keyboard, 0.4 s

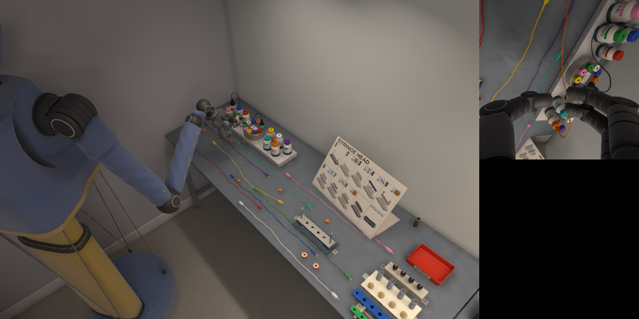R -170 1208 1472, 45 85 26, 36 -44 82, 19, tips 0 -22 158, 15 20 160, -15 20 160. Base. Camera 1402, -7 70 71, 99 10 0

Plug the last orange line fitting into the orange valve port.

> a44 f11 w41 k16 q29 l1
